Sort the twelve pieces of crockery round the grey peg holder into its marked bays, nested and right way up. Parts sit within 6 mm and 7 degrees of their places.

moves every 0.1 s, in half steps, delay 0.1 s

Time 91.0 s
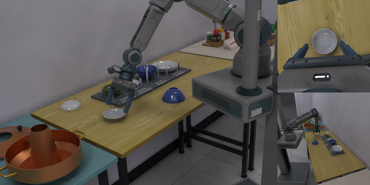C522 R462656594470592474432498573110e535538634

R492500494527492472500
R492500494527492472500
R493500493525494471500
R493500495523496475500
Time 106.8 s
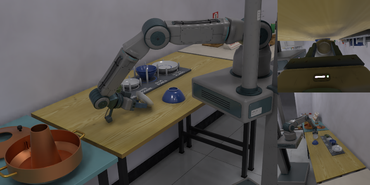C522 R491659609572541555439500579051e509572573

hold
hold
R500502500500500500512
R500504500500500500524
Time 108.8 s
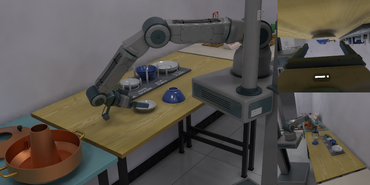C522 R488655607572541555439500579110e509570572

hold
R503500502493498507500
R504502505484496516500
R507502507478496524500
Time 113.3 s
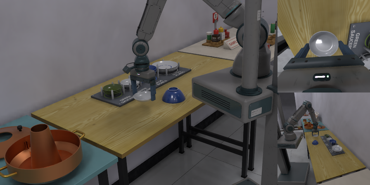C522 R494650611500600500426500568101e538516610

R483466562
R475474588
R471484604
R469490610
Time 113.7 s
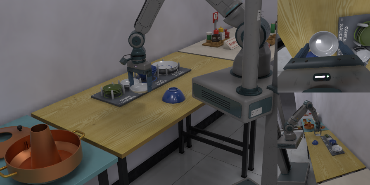C522 R489645627500600499426500568101e542517619

R470496608
R470500608
R470502608
R470502608
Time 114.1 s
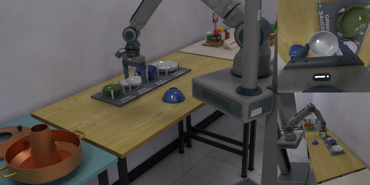C522 R482644650500600499426501568101e542525632

R472500605500498500500
R474502596
R477512581
R483526562
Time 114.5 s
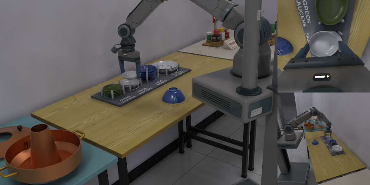C522 R476646670500600499426501567101e541536641

R492538536
R496544512502500501500
R498538499
R500528497
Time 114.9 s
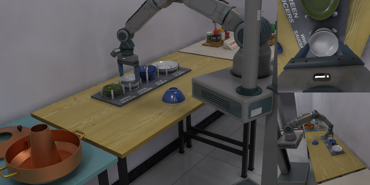C522 R475654675500600499426500567101e539544644

R501514498
R502506501
hold
hold
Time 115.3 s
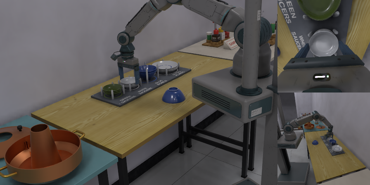C522 R475656675500600500426500567101e538545644

R501500498500500500510
hold
hold
hold
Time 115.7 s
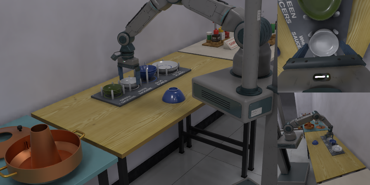C522 R475656675500600500426500567110e538545644

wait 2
R500476500
R504456498501500498500
R521454488513498492500e496450460
R538470473524496483460e482442436
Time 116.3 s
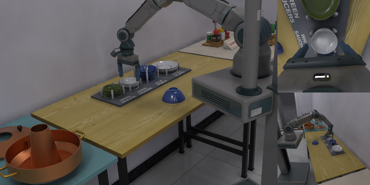C522 R477649674502600503425500567110e539539641

R547484465529494479460e474448423
R550494464531494478462
R551500465531494478500
R550498464531494478500
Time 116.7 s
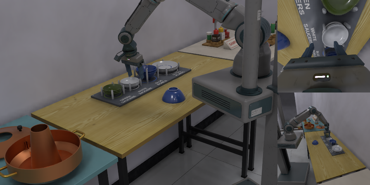C522 R487648667516596525422497563062e533530624

R551496465531496478500
R551496465531496478500
R550496464531494478500
R550496464532494479500
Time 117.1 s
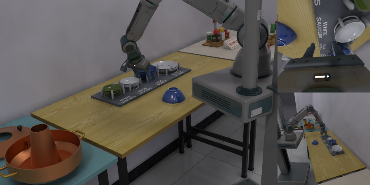C522 R498647659529584545419496559062e527528607

R551496463532494479500
R551496463531496478500
R548494463531496478500
R547494465531494478500
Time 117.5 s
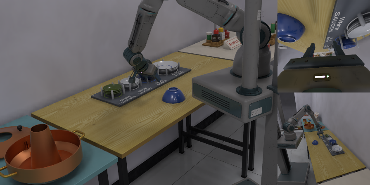C522 R508646652539566564417495555062e522531589

R548496463531494478500
R549496461532496479500
R549498461532496479500
R548500460531494478500
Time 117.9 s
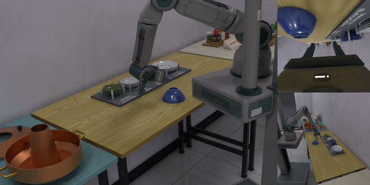C522 R519645644544543578414496551062e518539573

R547504462531494478500
R547508462531496478500
R538516468524496483500
R526522477518498488500
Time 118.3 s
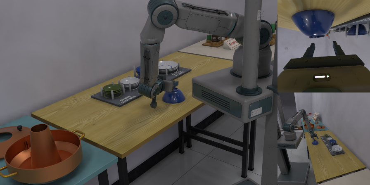C522 R527647636545519587411499546062e515553560

R515516489509500494500
hold
hold
hold
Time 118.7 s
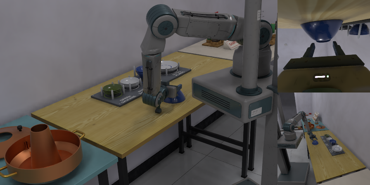C522 R529649635546514588411500546062e515557558

R499504502
R500510503
R502512501
R500512500
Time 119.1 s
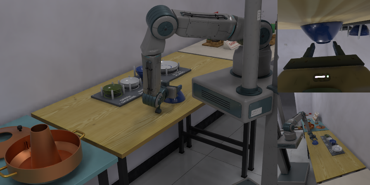C522 R529650635546515588411500546062e514559558

R500512500
R500510500
R500510500
R500508500
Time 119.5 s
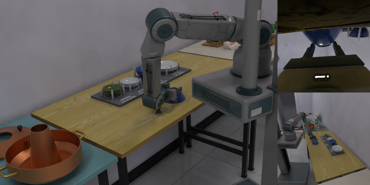C522 R529652635546515588411500546062e514561558

R500508500
R500500500
hold
hold
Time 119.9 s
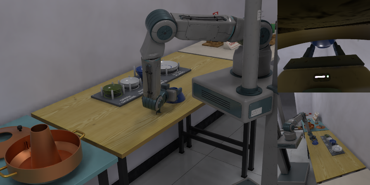C522 R529653635546515588411500546062e513561558

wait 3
R502500501500500500460
R502500501500500500460
R500500500500500500460
R500508500497500500490
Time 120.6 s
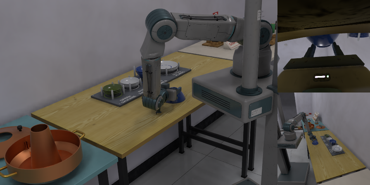C522 R529652635546514588412500547052e514561558

R500508500497500500490
R501504498497500500490
R501496498499500502490
R501484498499500502490
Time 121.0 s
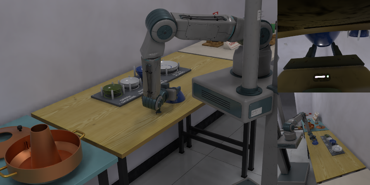C522 R529652635546513588411500547050e514561558

R500472500499500502490
R500470500
R500474500
R500482500
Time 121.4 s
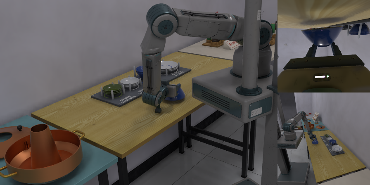C522 R529647635546515588411500546050e515555558

hold
hold
hold
hold
R497488498494500505500
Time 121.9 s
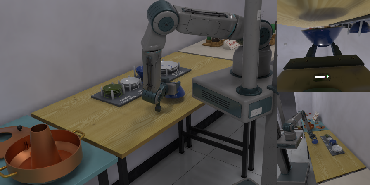C522 R529645635546514588411500546050e515554558

R491478496485502511500
R486478492477502518500
R483490490474504523500
R482496487471504524500
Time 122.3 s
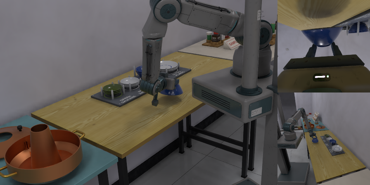C522 R527642633544532584412496548050e519540563

R479500488470504525500
R479502488470504525500
R479504488470504525500
R479506488470502525500
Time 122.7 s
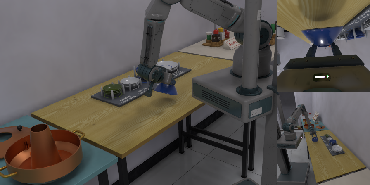C522 R522643631538557572415491552050e525527571

R479506488470502525500
R479506485470504525500
R477506484470504525500
R476506485472504526500
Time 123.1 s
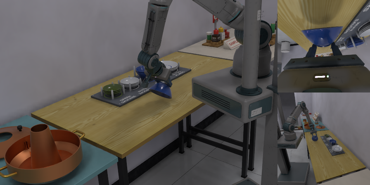C522 R518644628527578557418488556050e532518579

R478506487470504525500
R478506487470504525500
R476504485470502525500
R477504484470504525500
